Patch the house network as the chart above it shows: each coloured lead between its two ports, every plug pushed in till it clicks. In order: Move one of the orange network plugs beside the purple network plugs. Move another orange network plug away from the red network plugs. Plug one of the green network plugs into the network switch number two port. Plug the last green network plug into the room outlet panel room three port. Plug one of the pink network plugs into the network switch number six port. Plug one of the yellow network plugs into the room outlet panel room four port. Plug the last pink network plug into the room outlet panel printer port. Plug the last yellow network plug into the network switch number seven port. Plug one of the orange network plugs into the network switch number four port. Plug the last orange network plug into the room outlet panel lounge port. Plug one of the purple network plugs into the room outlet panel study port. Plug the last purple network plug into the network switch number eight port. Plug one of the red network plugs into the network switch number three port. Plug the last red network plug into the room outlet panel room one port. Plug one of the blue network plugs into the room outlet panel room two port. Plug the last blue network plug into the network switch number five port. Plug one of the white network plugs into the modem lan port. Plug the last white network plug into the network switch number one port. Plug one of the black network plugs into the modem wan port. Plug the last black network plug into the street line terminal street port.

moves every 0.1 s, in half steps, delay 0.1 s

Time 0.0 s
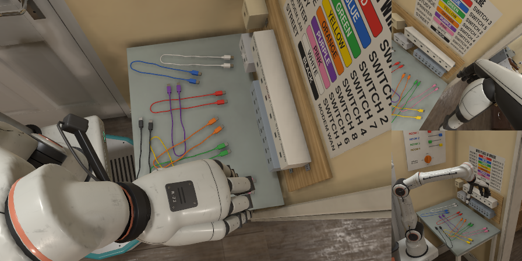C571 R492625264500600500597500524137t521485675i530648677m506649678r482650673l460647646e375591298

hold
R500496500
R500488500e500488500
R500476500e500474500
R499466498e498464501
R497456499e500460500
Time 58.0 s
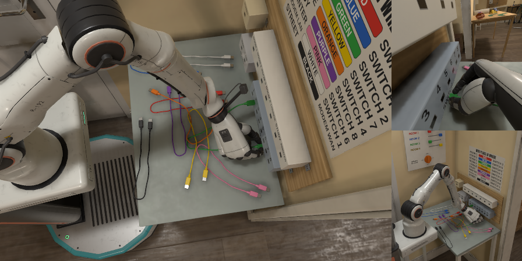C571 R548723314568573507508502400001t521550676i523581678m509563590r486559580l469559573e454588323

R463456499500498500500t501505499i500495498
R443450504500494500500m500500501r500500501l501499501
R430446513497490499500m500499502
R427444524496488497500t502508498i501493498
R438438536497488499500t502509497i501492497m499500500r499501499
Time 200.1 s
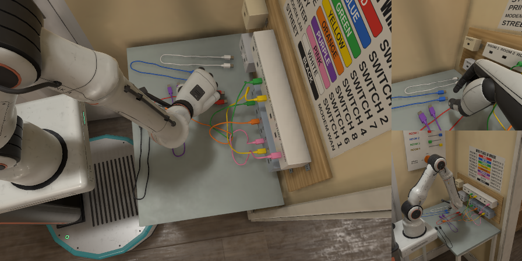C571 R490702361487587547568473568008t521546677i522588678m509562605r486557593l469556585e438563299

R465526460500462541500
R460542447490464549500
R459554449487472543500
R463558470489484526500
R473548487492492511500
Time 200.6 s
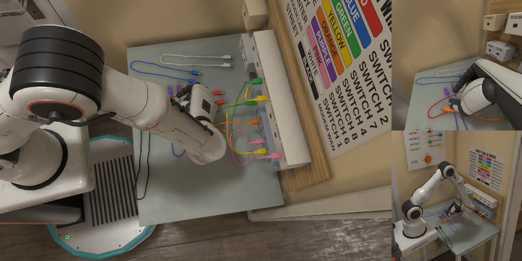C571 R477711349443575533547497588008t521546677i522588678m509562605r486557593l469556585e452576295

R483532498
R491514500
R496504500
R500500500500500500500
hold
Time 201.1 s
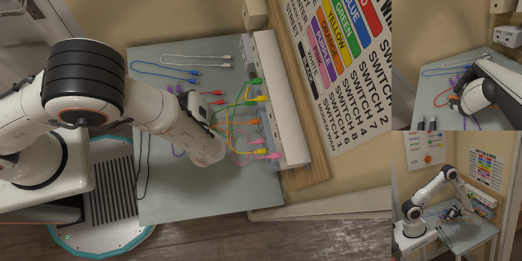C571 R473719348438573528544502590008t521546677i522588678m509562605r486557593l469556585e456582296

hold
R494498501
R490498503500502500500
R491504505
R495514503
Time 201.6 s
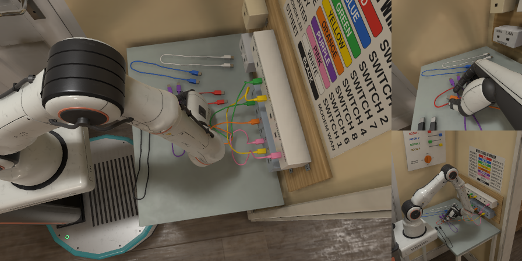C571 R472719348438573529544503590008t521546677i522588678m509562605r486557593l469556585e456582296

R497518499
R499514498
R499510498
R497508499
R498504501
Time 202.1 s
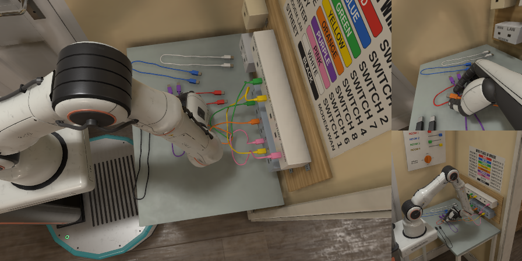C571 R471723349438573529545503589008t521546677i522588678m509562605r486557593l469556585e458584296

hold
hold
R499498498
Ri499500500
Rt500503500i500496500
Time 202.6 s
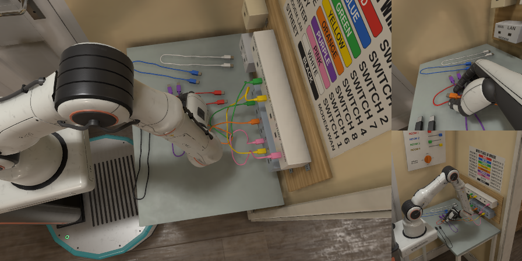C571 R471723349438573529545503589008t521546677i522588678m509562605r486557593l469556585e459585296

Rt500505500i500495500
Rt500505500i501494500
Rt500505500i501494500
Rt500501499i500497499
Rt501506498i501493498m500500498r500500499l501500498
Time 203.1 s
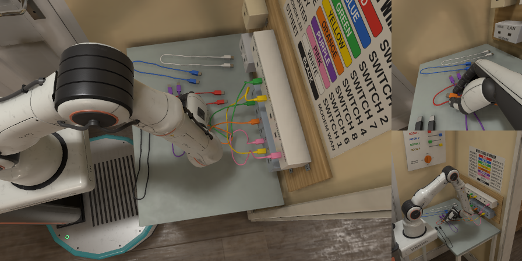C571 R471723349438573529545503589002t521549677i523583679m509562605r486557593l469556585e459585296

Rt501511497i502489496m500499495r500500496l501501496
Ri502489497
Rm500500495r500500496l501501496
Rm500500495r500500496l501501497
Rr500501496l501501497
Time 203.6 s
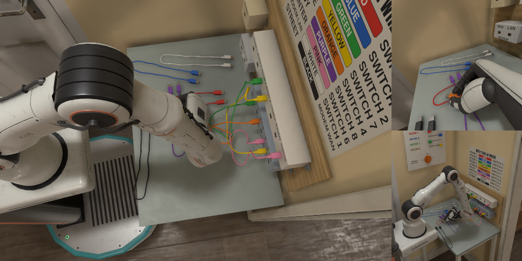C571 R471723349438573529545503589000t521551677i523581678m509561600r486557589l470557581e459585296

Rm500500496r500501496l500501497
Rm500500496r500501496l500501497
hold
Rm500500496r500501496l500501497
hold
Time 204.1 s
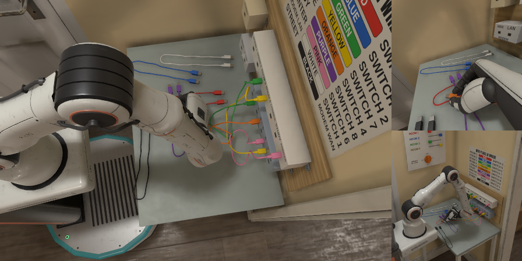C571 R471723349438573529545503589000t521550677i523581679m509562594r486558583l469559576e459585296

Rm500501497r500501497l500501497
Rm500502498r499502498
hold
hold
hold
hold
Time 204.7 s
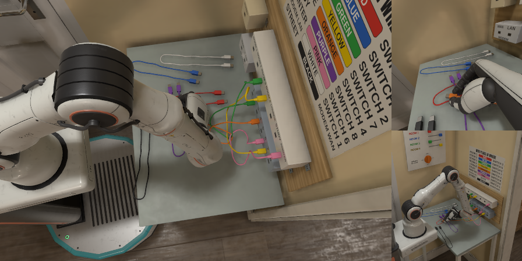C571 R471723349438573529545503589001t521550677i523581679m509564590r485560579l469560572e459585296

hold
R499494498t502514496i502487496m500500499
R499486498
R499470498
R501456497500504500500i501486495
R504442495500516500500
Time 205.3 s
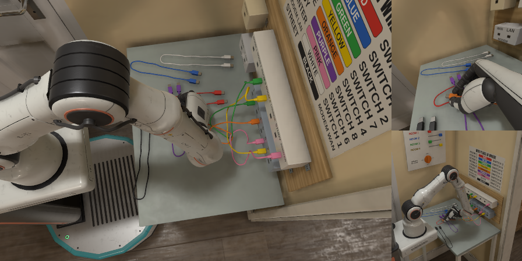C571 R471720349438573529545503589001t521550677i523581679m509564589r485560579l469560572e457582296

R507432492499532498500
R508436489498548496500
R507448487498556496500
R514458483496560497500
R524464478496562497500
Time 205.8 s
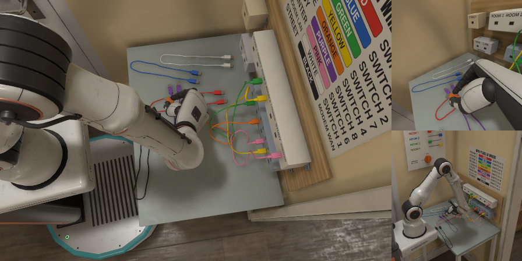C571 R474704347453575547572502569001t521550677i523581678m509564589r485560579l469560572e441565292

R538468466496562497500
R550472457497562499500
R561476453497560499500
R568480449497560499500
R575482446497560499500t500515496
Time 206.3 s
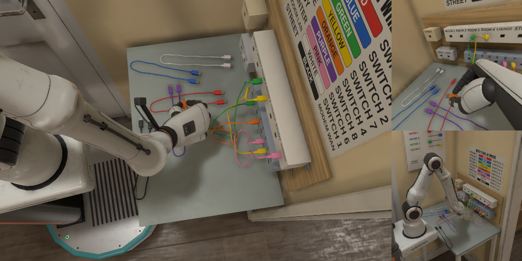C571 R488696339487576563598502518001t521550677i523580678m509564589r485560579l469560572e425554290

R575484446496556500500
R569482451497554499500
R562478459497554499500
R549478469497550499500
R539476476499544498500
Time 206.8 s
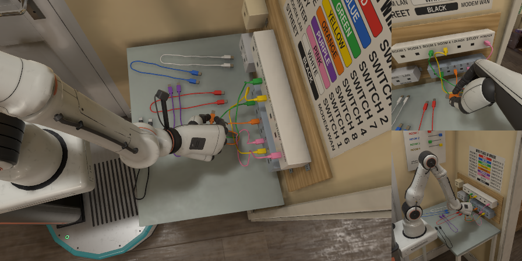C571 R508691325520577561594503466000t520551677i523580678m509564589r485560579l469560572e418551293

R530478479499540498500
R525476484498538496500
R520476491498536496500
R517476493499534498500
R515474494499534498500
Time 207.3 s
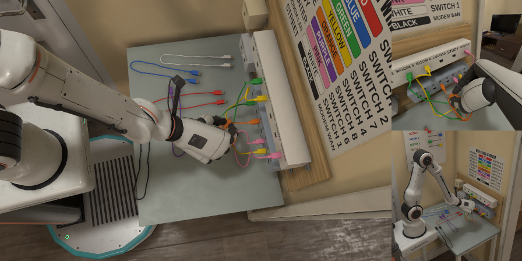C571 R517685319542576550575502434000t520551677i523580678m509564589r485560579l469560572e412549297

R512474498501532497500
R510472501501532497500
R508470502498534496500
R508468502498536496500
R506468503500538496500
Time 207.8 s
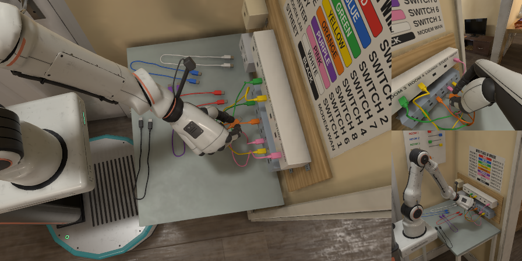C571 R521677317557574535550502413000t520551677i523580678m509564589r485560579l469560572e408548301

R515464506500542496500t503514495i502487496
R523460508500546496500
R536466512501542497500
R551482514499530498500
R553496510499516498500
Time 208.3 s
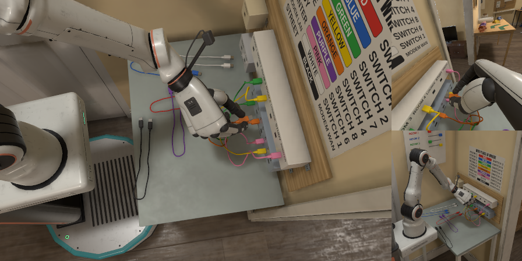C571 R526667317569572511513503401000t521551677i523581679m509564589r485560579l469560572e411550307

R541500508499506498500
R522500502
hold
hold
hold
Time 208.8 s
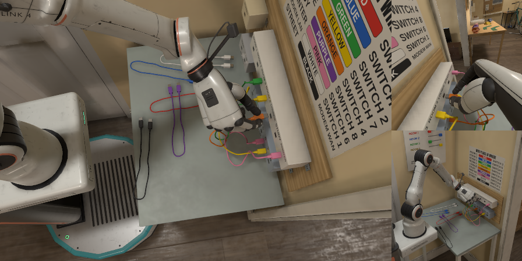C571 R535667318570572505506502400000t522552676i523580678m509564589r485560579l469560572e419554312

Rt500512497
hold
hold
hold
hold
